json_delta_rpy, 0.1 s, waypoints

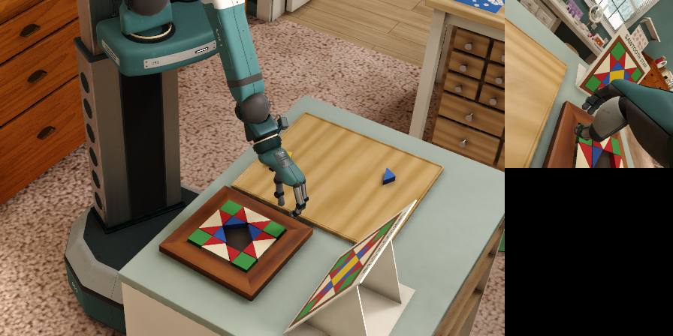R 675 51 77, 15 -6 -99, 98 15 14, 32, tips 15 22 124, 24 69 125, 7 69 125. Base. Camera 1789 -756 1352, -64 41 -65, 51 86 4

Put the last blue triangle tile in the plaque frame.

{"arm": {"position": {"x": -4.7, "y": 68.9, "z": -0.1}, "rotation": {"roll": -1.8, "pitch": 1.1, "yaw": 8.0}, "grip": 0.28, "thumb": {"thumb_x": 0.0, "thumb_y": 4.0, "thumb_z": 0.0}, "index": {"index_x": 0.0, "index_y": -2.0, "index_z": 0.0}, "middle": {"middle_x": 0.0, "middle_y": -0.6, "middle_z": 0.2}}}
